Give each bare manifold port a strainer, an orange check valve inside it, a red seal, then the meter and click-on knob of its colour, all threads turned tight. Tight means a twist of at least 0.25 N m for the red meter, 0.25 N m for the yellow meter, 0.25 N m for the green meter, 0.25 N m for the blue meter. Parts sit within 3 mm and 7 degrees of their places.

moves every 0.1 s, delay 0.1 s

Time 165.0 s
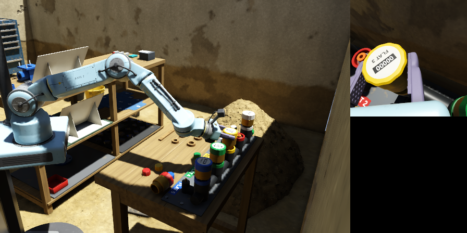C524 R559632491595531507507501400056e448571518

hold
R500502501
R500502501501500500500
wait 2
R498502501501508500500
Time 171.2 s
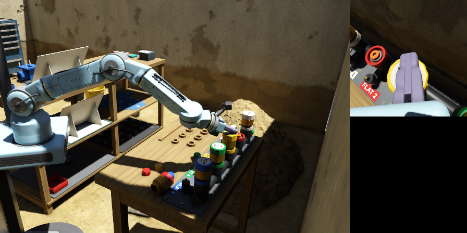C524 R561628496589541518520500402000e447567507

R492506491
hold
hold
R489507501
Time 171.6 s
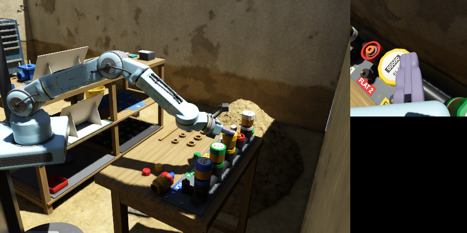C524 R558628493589541518520500402000e446565504

R480508505
R480508515
R489508522
R501508525
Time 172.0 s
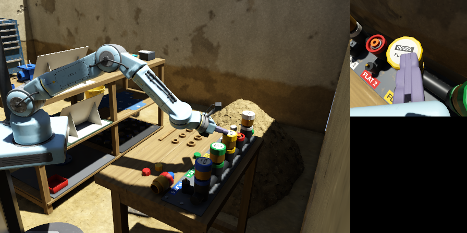C524 R552628496590540517519500402000e443560507

R512508523
R520508514
R523507505
R516501501e505512491
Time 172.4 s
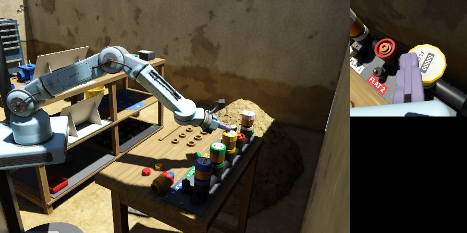C524 R558628503590541517519500402000e445562512

R506495499500500501530
R500494486501503497500
R496495472501507493540
R496499469501509491540
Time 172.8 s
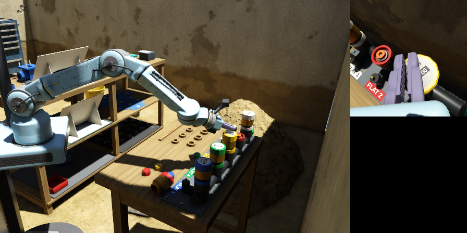C524 R560626499591539515516500401011e446564509

R497500475501509490540
R498500485501510490540
R500502494502509492500
R501511500501505495500
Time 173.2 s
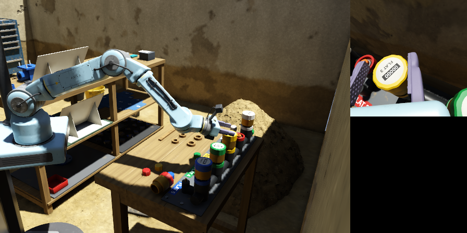C524 R558626489597525502502500400067e446565512

R501520500500502498497
R500519502
R500511505500500500493
R500505503
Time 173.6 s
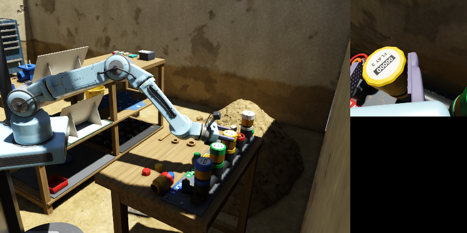C524 R558633490597523499499500400067e448571515

R500502502
hold
hold
R500500502500500500484
hold
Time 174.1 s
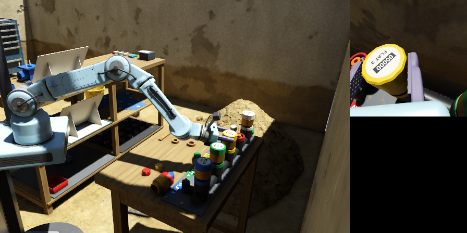C524 R558634490597522498498500400065e449572515

hold
hold
hold
hold
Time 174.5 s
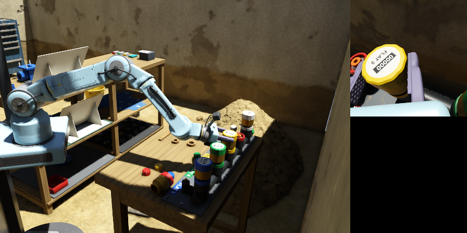C524 R558634490597522498498500400057e449572515

R500500502500501500500
R498500501500507500500
R496501501500515500500
R495501501501520500500
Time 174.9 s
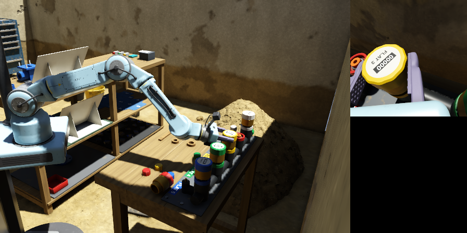C524 R558634490597522495494500400057e449572518

R495502502501520501500
R496501503501514501500
hold
hold
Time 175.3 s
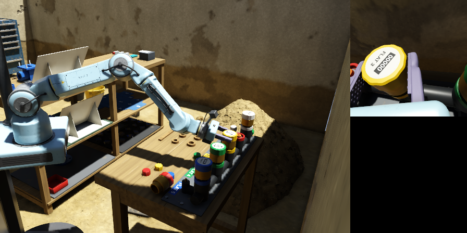C524 R556634490593522472471500404057e448575532

R499501503
R499501503501502500500
R497502503501509500500e497515529
R495502503501515501500e494527547
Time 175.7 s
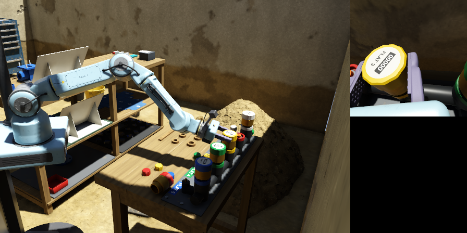C524 R556634490593522470470500405057e448575533

R496502504501511501500
R498502504
hold
hold
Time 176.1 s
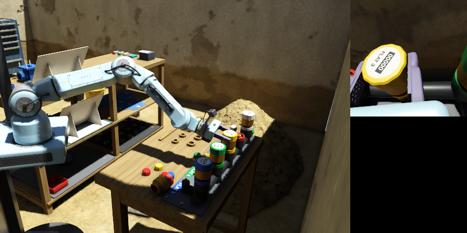C524 R555633490589522460459500409056e447581544

R499501504500504500515
hold
hold
R499501504
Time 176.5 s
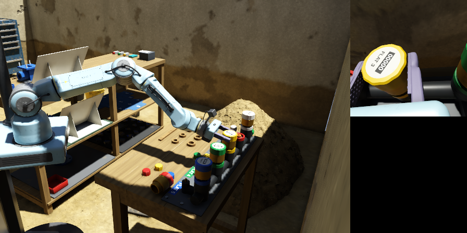C524 R555633489588522458457500410064e447582545

hold
hold
R500494503
R500479500501499500500e496486500
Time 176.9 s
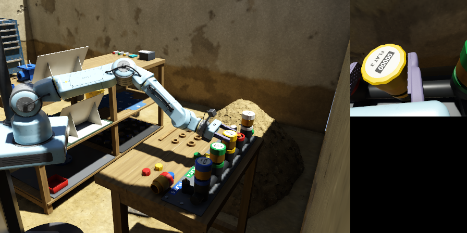C524 R555633489587522457456500410071e447583547

R497470496500496500500
R489478496499490500500
R483492496499484500500
R480498498500481499500
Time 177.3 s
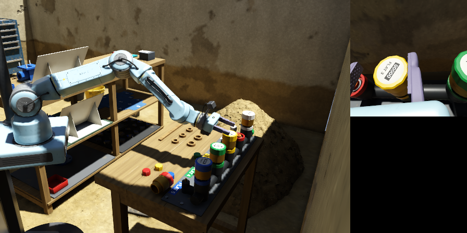C524 R553625489590522463462499408071e445572542

R476501499500481499469
R470504498500481500500
R464508496501481500500
R459512495501481501500e495482463
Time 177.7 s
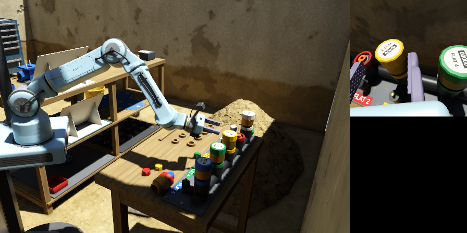C524 R542625489597521489489499401061e442558527

R455515495501482503500
R452517493501484506500
R451520492500487509500
R450522492498489511500
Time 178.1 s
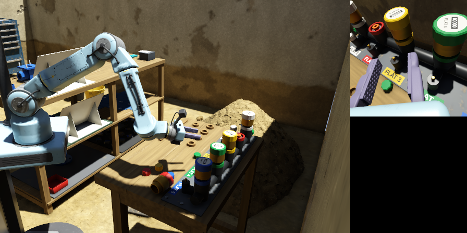C524 R523630488596525515515501401040e439551514

R452522492496490513500
R455523492495492516500
R460523492494493517500
R465521494493494516500
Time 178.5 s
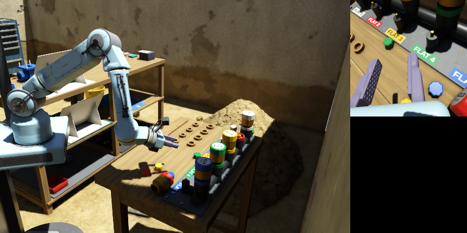C524 R502640485586543527529502404040e436548509

R471520495492494516500
R478518496492494517500
R485515497492495516500
R490512497493496513500
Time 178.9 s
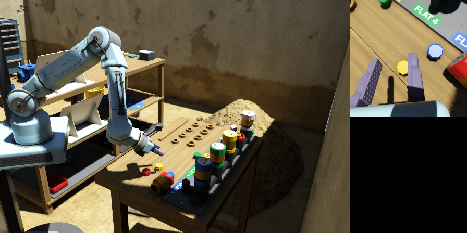C524 R489648484570565529538501407040e436547513

R494508498495496509500
R497504499497498505500
hold
hold
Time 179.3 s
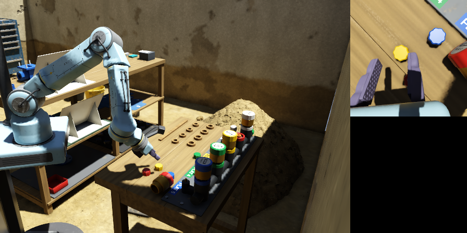C524 R486651483558576527542500409040e437548517

hold
R503513502
R505525505
R506530505
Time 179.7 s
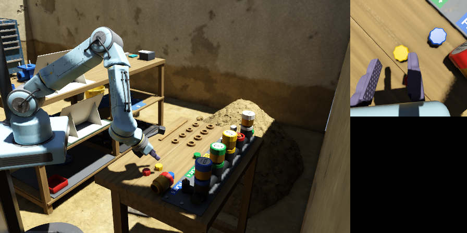C524 R486653484558577527542500409040e438549517

R505527504
R504521504
R503513503
R501505502
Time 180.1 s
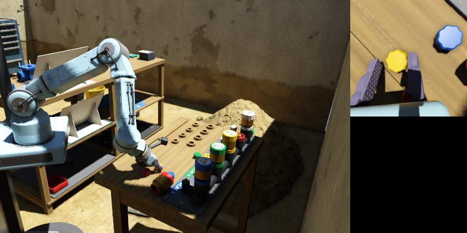C524 R489665486558577527542500409040e443559516

R499501502
hold
hold
R500500500500500500482
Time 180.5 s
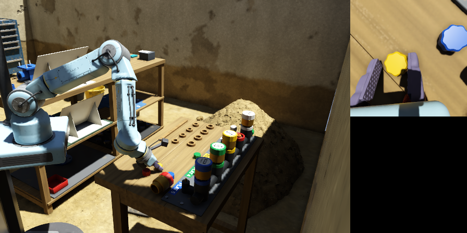C524 R489666486558577527542500409040e443559517

hold
hold
hold
hold
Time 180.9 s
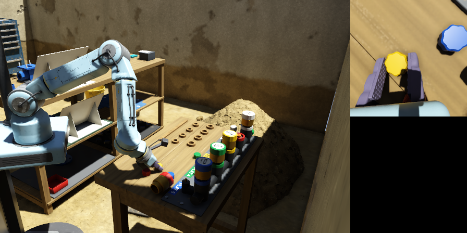C524 R489666486558577527542500409031e443559517

hold
hold
hold
R500488500
R502477501500501500500
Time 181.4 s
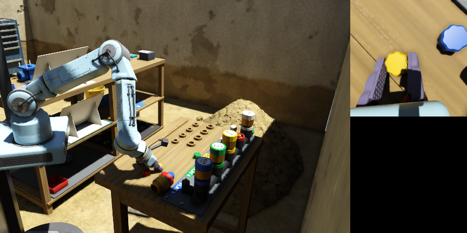C524 R489666486558577527542500409030e443559517

R516472507500505500500
R533473514500510501500
R543478518499513501500
R546482519499513500500
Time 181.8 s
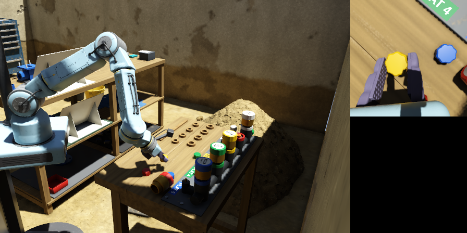C524 R496655489559577523535500406030e439552522

R548486519500513500500
R548488519500513500500
R548490519500513500500
R548492519499513499500e507520518
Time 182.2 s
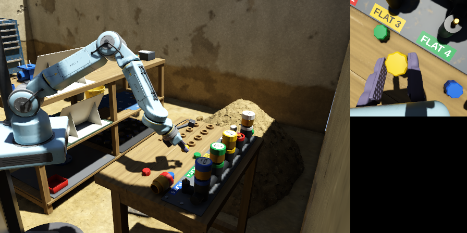C524 R517649496562578510516500401030e439554530

R543497516499513498500e509524517
R535501512500512498500e509525514
R520502506500507499500e506516507
hold
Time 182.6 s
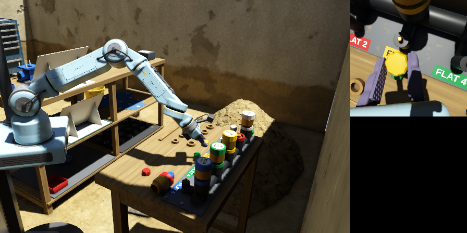C524 R536647502564577498497499400030e443563537

hold
hold
hold
hold
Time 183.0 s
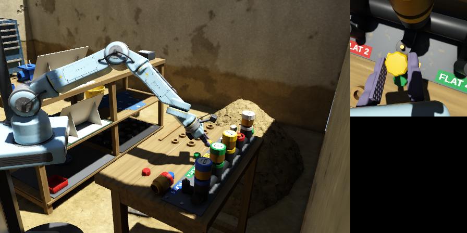C524 R538647503564577496495499400030e443565537

R500501499
hold
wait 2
R510504498
R519508497
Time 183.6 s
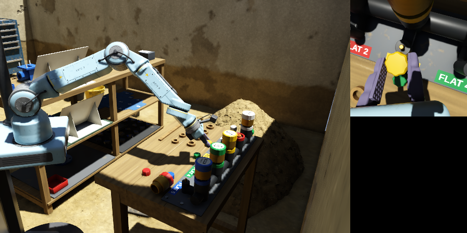C524 R538648502564577496496499400030e443565537

R516508497499501501500
R508505499
R503504501
R501507500
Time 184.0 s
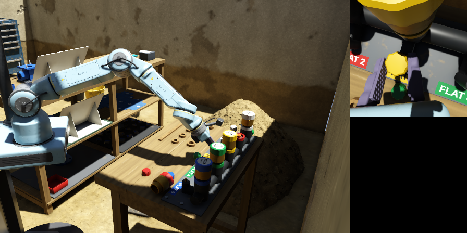C524 R543650501563577495495498400030e447572536

R500507500
R500509500
R500509500
R500511500
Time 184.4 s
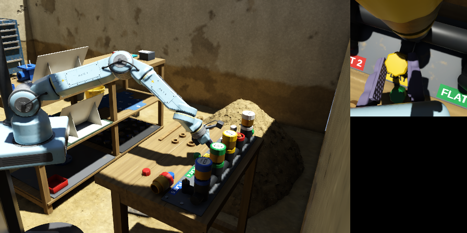C524 R544654501563577495495498400030e447574535

R500516500500500500500
R500520500
hold
R500520500
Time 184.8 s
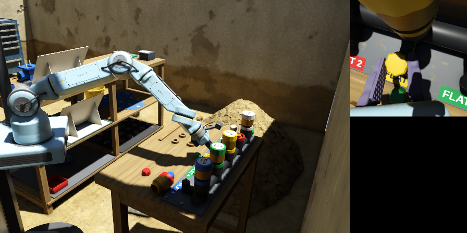C524 R544654501565575496495499400030e448574534

hold
hold
R500508500
R500499500
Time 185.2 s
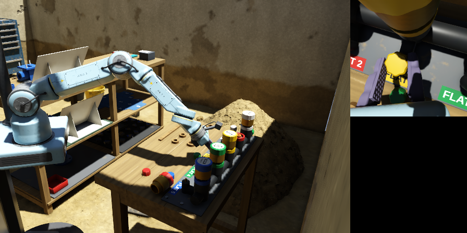C524 R544654501566575496494500400030e448573534

R500496500
hold
hold
R500496500499500500510
